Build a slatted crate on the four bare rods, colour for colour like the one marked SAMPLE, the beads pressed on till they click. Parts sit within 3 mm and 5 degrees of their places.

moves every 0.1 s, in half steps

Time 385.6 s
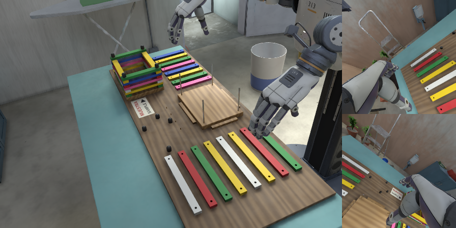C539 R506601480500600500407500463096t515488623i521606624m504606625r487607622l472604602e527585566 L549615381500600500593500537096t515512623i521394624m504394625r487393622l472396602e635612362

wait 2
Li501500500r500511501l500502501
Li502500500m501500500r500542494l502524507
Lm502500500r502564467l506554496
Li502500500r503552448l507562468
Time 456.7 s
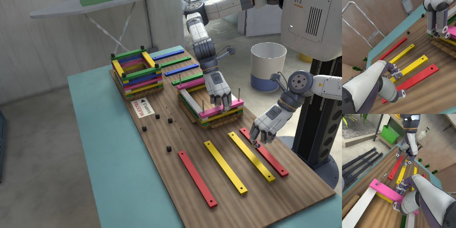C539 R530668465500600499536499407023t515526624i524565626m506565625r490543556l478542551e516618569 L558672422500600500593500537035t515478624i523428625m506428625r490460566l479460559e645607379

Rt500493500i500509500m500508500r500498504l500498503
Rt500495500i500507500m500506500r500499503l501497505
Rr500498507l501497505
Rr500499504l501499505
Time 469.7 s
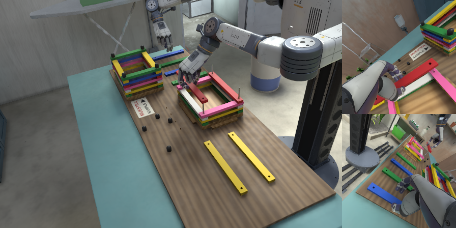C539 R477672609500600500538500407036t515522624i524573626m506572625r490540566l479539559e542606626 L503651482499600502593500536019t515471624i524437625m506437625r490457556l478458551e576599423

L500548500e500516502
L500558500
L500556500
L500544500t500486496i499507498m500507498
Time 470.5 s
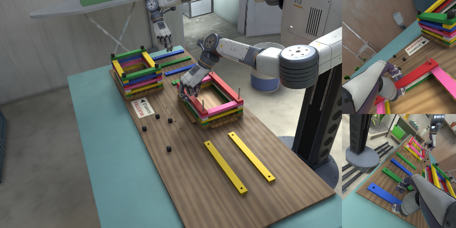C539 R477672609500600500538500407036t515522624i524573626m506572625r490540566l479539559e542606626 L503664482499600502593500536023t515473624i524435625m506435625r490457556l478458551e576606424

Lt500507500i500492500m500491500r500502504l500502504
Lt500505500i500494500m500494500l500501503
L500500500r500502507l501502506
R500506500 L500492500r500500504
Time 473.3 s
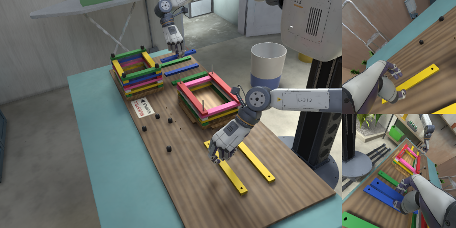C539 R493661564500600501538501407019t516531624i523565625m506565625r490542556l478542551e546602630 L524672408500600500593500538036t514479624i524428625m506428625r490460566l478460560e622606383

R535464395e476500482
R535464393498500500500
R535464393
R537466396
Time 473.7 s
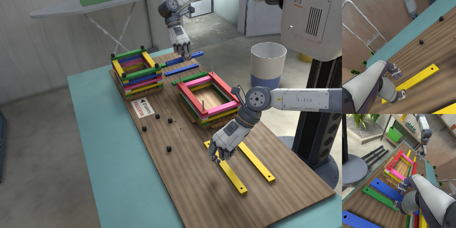C539 R500654543500600500538500407019t516531624i523565625m506565625r490542556l478542551e540603625 L524672408500600500593500538036t514479624i524428625m506428625r490460566l478460560e622606383

R537466394
R536466398
R536468400
R527478418e462498453
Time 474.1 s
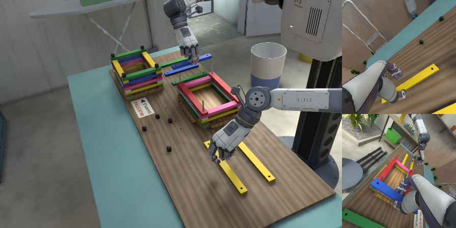C539 R508647522500600500538500407019t516531624i523565625m506565625r490542556l478542551e532605615 L524672408500600500593500538036t514479624i524428625m506428625r490460566l478460560e622606383

R518498445e475500467
R509510471
hold
hold
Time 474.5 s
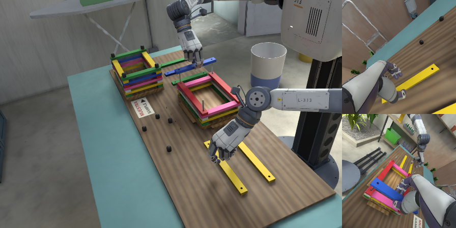C539 R510647514500600500538500407019t516531624i523565625m506565625r490542556l478542551e528606610 L524672408500600500593500538036t514479624i524428625m506428625r490460566l478460560e622606383

hold
hold
R502504500500500502500
R504508501499500504500
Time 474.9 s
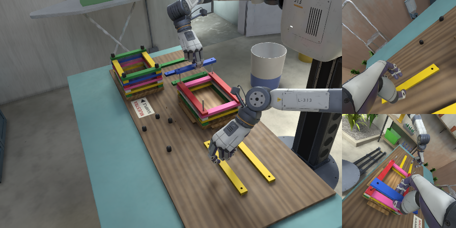C539 R510648514499600500538500407019t516531624i523565625m506565625r490542556l478542551e528606611 L524672408500600500593500538036t514479624i524428625m506428625r490460566l478460560e622606383

R503516503
R501522502
R500538500
R498548500
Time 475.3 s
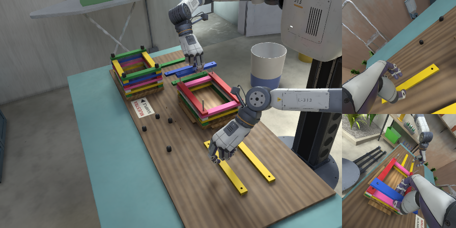C539 R511653514499600499538500407019t516531624i523565625m506565625r490542556l478542551e529607611 L524672408500600500593500538036t514479624i524428625m506428625r490460566l478460560e622606383

R498552500
R500548500t501512496i499494498m500494497r500501500
R502534500t500504499i500498500m500498499r500501500
Rt500499500i500501500m500501500r500499500
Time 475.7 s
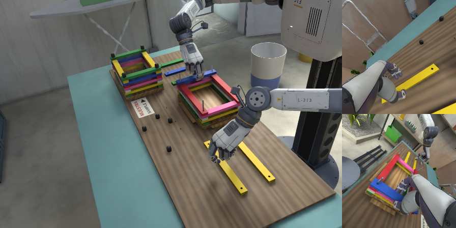C539 R510661515499600499538500407019t516530624i523565625m506565624r490543556l478542551e530610611 L524672408500600500593500538036t514479624i524428625m506428625r490460566l478460560e622606383

R500502500t500497500i500503500m500503500r500499500
Rt500495500i500505500m500505500
Rt500492500i500507500m500506500r500499504l500498503
Ri500504501m500504501l501497505
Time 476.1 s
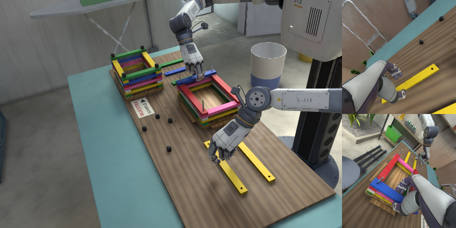C539 R510662515498600499538500407032t515524624i523572625m506571625r490541558l478541552e530610611 L524672408500600500593500538036t514479624i524428625m506428625r490460566l478460560e622606383

Ri500502500r500499507l500499503
R500490502l501499505
R499474506r500500504
R491464527r500500502l501499504
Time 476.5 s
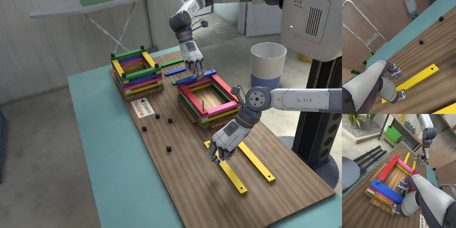C539 R510658515498600499538500407036t515521624i523572625m506572625r490541564l479539558e530610612 L524672408500600500593500538036t514479624i524428625m506428625r490460566l478460560e622606383

R483468560r500500502
R471482590
R467498607500500498500
R465506615
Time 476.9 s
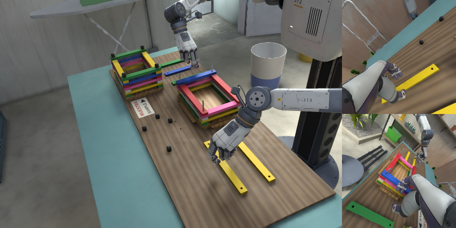C539 R505656533499600499538500407036t515521624i523572625m506572625r490540566l479539559e536606621 L524672408500600500593500538036t514479624i524428625m506428625r490460566l478460560e622606383

R465508613
R466514611
R466522611
R470538604500500498500
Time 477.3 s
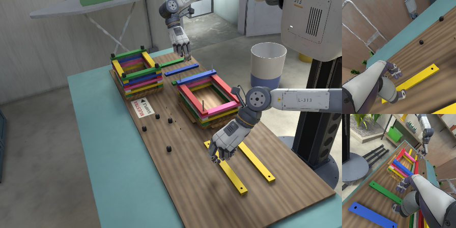C539 R498659555499600499538499407036t515521624i523572625m506572625r490540566l479539559e545603629 L524672408500600500593500538036t514479624i524428625m506428625r490460566l478460560e622606383

R473558590
R480566563
R487560536
R495540513
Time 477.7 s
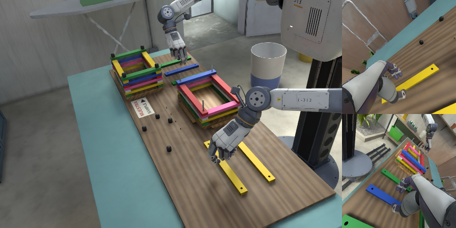C539 R494671567500600499538499407036t515521624i523572625m506572625r490540566l479539559e547603631 L524672408500600500593500538036t514479624i524428625m506428625r490460566l478460560e622606383

hold
R500504500502500500500
hold
hold
hold
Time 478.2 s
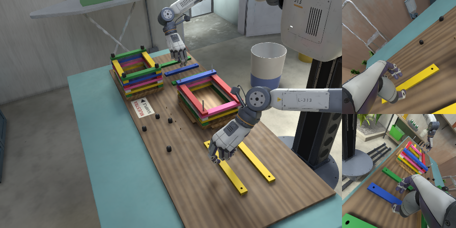C539 R494672567500600500538500407036t515521624i523572625m506572625r490540566l479539559e547604630 L524672408500600500593500538036t514479624i524428625m506428625r490460566l478460560e622606383

hold
R500510498
R502524499
R502538500e491504494
R502542500e493504494
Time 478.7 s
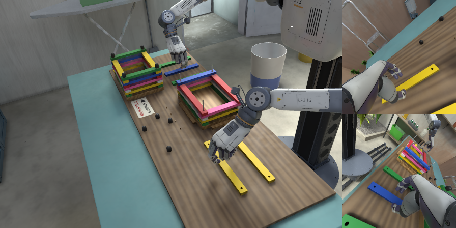C539 R495676567500600500538500407036t515521624i523572625m506572625r490540566l479539559e546604630 L524672408500600500593500538036t514479624i524428625m506428625r490460566l478460560e622606383

R502536500e493504494
R501530502t500505501i500495501m500494500
R500516502t500501500i500499500m500499499
R498508500500498500500t500508499i500497500m500496499r500500499l500500499
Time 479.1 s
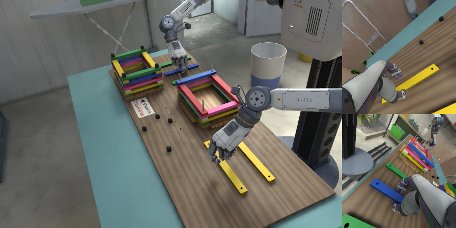C539 R495681567500600500537500407031t516523624i524570626m506569625r490540566l479539559e545605629 L524672408500600500593500538036t514479624i524428625m506428625r490460566l478460560e622606383

Rt499505500i500494500m500495500r500500501l500500501
Rt500506500i500495500m500496500
Ri500495500m500496501r500500501l500500501
R500502502t500504500i500493499m500496500
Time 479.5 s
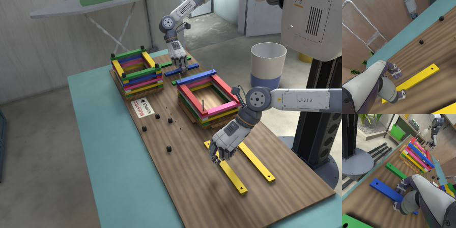C539 R495681566500600500538500408023t515528624i524567626m506565625r490540566l479539560e545605629 L524672408500600500593500538036t514479624i524428625m506428625r490460566l478460560e622606383

R500486498t500504499i500497499m500498499r500500499l500500499
R502466490t501511497i499496499m500495498r500500497l500500498
R510444468t502519494i499493498m500492496l501500497
R521434441r500500497
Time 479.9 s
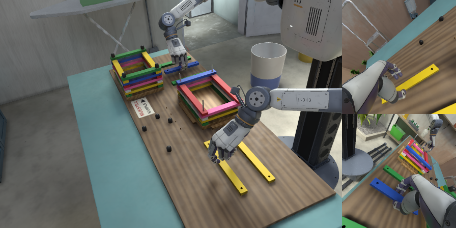C539 R495676564500600500538500408019t515530624i524565625m506564625r490540564l479539558e546604629 L524672408500600500593500538036t514479624i524428625m506428625r490460566l478460560e622606383

R528432420t501518494i499490497m500490496r500500497l501501497
R531434409m499490496r500500497
R532436405r500500497l501500498
R532436405r500500497l500500498
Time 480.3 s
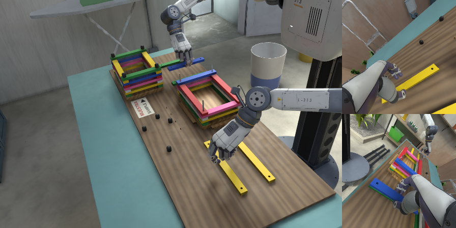C539 R501663547500600500538500408019t515530624i524564625m506564625r490540561l479540555e543604627 L524672408500600500593500538036t514479624i524428625m506428625r490460566l478460560e622606383

R534438405
R534438405r500501497l500500498e462498464
R534438405
R532436405l500501498
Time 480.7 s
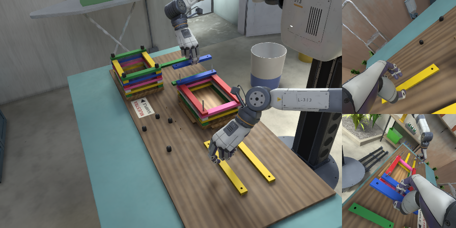C539 R508650528500600500538500408019t515530624i524564625m506564625r490541558l479540553e536604620 L524672408500600500593500538036t514479624i524428625m506428625r490460566l478460560e622606383

R533438403
R533442401498502500500r499501499
R536464398
R537488394t502518494l500501499e454500422
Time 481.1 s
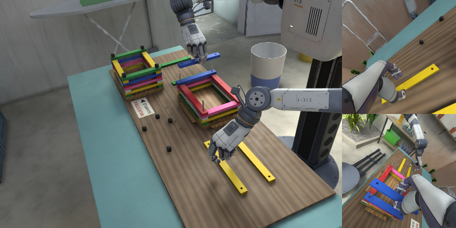C539 R515639509500600500538500407019t515530624i524564625m506564625r490542557l478541551e526605607 L524672408500600500593500538036t514479624i524428625m506428625r490460566l478460560e622606383

R540506388e454500412
R538514390
R538516388
R538516388
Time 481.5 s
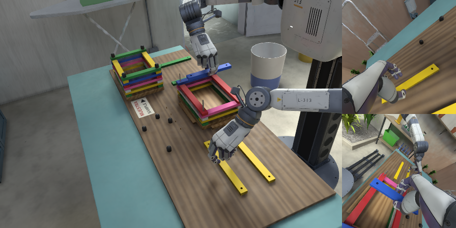C539 R523641487500600500538500407018t515530624i524564625m506564625r490542556l478542551e517605588 L524672408500600500593500538036t514479624i524428625m506428625r490460566l478460560e622606383

R537514394
R535516402
R526522430
R517526459e497506462
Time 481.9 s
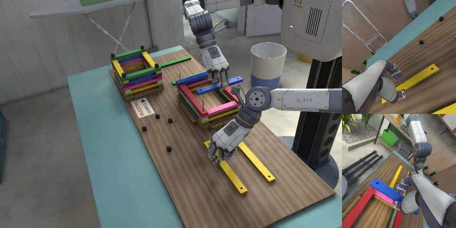C539 R529645468500600500538500407018t515530624i524564625m506564625r490542556l478542551e514608570 L524672408500600500593500538036t514479624i524428625m506428625r490460566l478460560e622606383

R506518483
hold
hold
hold
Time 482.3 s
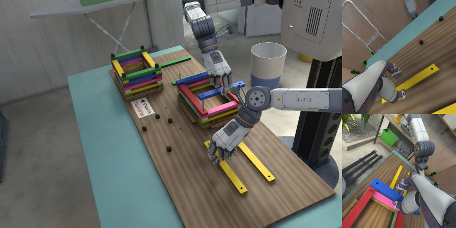C539 R530647466500600500538500407018t515530624i524564625m506564625r490542556l478542551e514608568 L524672408500600500593500538036t514479624i524428625m506428625r490460566l478460560e622606383

R500502502498500500500
R498504501495498497500
R498506501493498496500
R498508501493498496500
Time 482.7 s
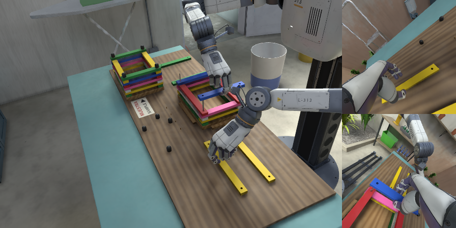C539 R530648465502600497538496408018t515530624i524564625m506564625r490542556l478542551e514610569 L524672408500600500593500538036t514479624i524428625m506428625r490460566l478460560e622606383

R500512502
R502522500
R502536500
R502550500
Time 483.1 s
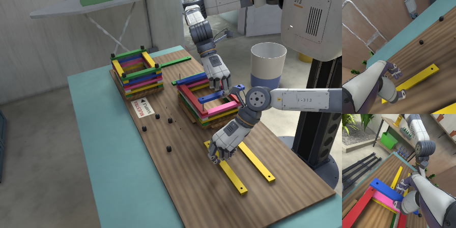C539 R530652466503600495539494408018t515530624i524564625m506564625r490542556l478542551e515612570 L524672408500600500593500538036t514479624i524428625m506428625r490460566l478460560e622606383

R500552500
R500548500t501513496i499493498m500492497r500501499
R500532500t500505499i500498499m500497499r500501500
R500516500t500499500i500501500m500501500r500499500
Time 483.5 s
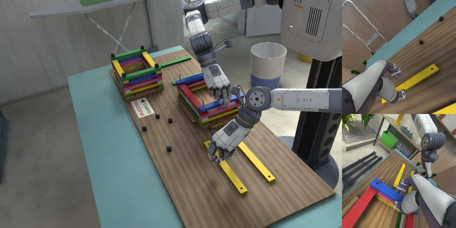C539 R530661466503600495539494408019t515530624i524564625m506564625r490543556l478542551e516617571 L524672408500600500593500538036t514479624i524428625m506428625r490460566l478460560e622606383

Rt500497500i500503500m500503500r500499500
Rt500495500i500505500m500505500
Rt500493500i500507500m500507500r500499504l500499503
hold
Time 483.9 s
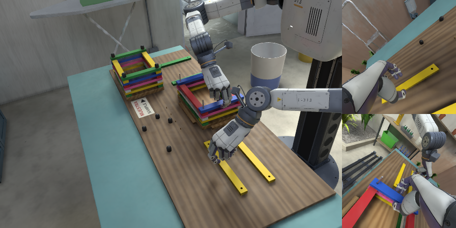C539 R530662466503600495539494408027t515526624i524568625m506568625r490542556l478542551e516617571 L524672408500600500593500538036t514479624i524428625m506428625r490460566l478460560e622606383

Rm500503500r500499507l501498506
R500490502l501499503 L500506500
R499474506r500500504 L500516500
R490460524r500500502l500500502 L500530500
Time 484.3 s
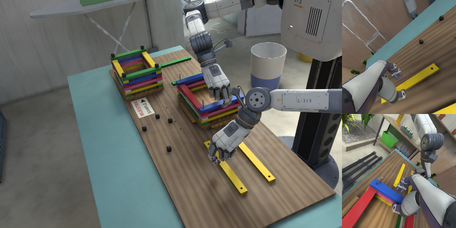C539 R530660466503600495539494408036t515521624i524573625m506572625r490540563l479540556e516616571 L524673408500600500593500538036t514479624i524428625m506428625r490460566l478460560e622607384

R480458557r500500502l500500503e501470552 L500540498
R468466587502500500500r500500502l500500502 L500540498
R462478608l500500502 L502534500
R459486613502500500500 L500522500t501489500i500510500m500510500
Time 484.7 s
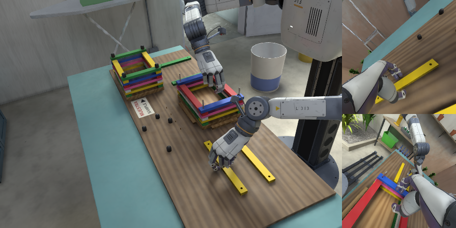C539 R525653481502600495539495408036t515521624i524573625m506572625r490540566l478539559e518612585 L524681408500600500593500538036t514479624i524428625m506428625r490460566l478460560e621610384

R459492613 L500510500t501496500i500501500m500502500r500500499l501500499
R460492612 L500504502i500502500m500503500r500499500l501500500
R459494613502500500500l501500500e544480589 Lt500497500i500504500m500505500
R459498615e547478584 Li500504500m500505500
